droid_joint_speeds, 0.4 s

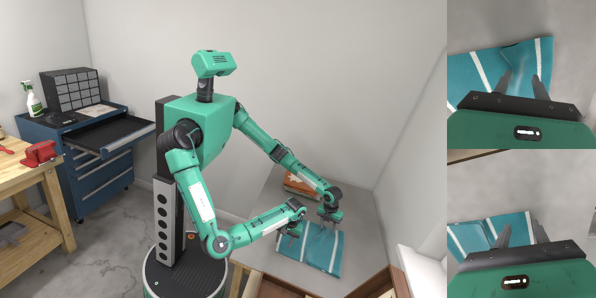R joints 39 18 -55 91 42 -100 -37, 555 -72 872, -1 0 -100, -100 -1 1, 48. L joints 53 15 -58 58 43 -78 -75, 747 147 858, 19 1 -98, 92 -34 17, 48. Torso joints 766. Base. Camera 530 -927 1740, -32 83 -47, 91 41 10

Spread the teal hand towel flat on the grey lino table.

[0.00, 0.00, 0.00, 0.00, 0.00, 0.00, 0.00, 0.57, 0.00, -0.06, 0.03, -0.18, 0.05, -0.01, 0.01, 0.57, 0.000, 0.000, 0.000, 0.000]
